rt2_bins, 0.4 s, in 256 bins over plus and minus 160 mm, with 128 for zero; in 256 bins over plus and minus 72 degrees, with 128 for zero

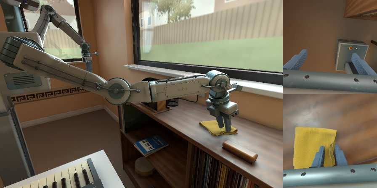R 730 -704 34, 29 -12 -95, -22 -97 5, 24. L 450 378 182, 0 0 -100, 0 -100 0, 110. Camera 165 -982 355, 49 82 -30, 85 -53 -3

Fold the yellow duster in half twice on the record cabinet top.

0 127 128 122 128 129 128 198 128 128 128 128 128 128 0
